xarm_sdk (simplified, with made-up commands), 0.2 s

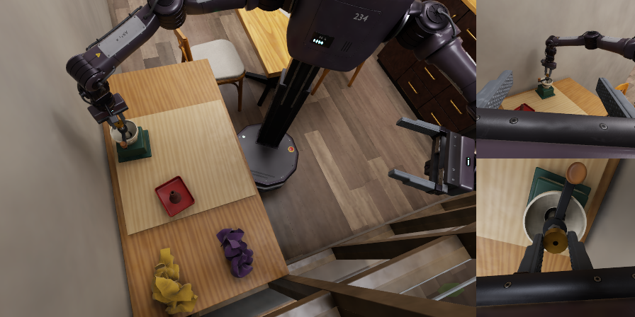R 439 -660 1029, 0 0 -100, 80 -60 0, 30. L 530 118 1462, -12 -99 -7, -99 12 7, 110. Base. Camera 818 -190 1852, -41 0 -91, -24 97 11
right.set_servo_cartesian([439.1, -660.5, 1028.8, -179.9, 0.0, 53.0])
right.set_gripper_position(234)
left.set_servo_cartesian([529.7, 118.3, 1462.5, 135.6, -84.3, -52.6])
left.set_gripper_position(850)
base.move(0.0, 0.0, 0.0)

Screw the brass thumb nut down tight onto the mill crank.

right.set_servo_cartesian([437.9, -659.0, 1028.6, -179.9, -0.1, 53.0])
right.set_gripper_position(1)
left.set_servo_cartesian([529.2, 118.4, 1462.6, 135.8, -84.4, -52.8])
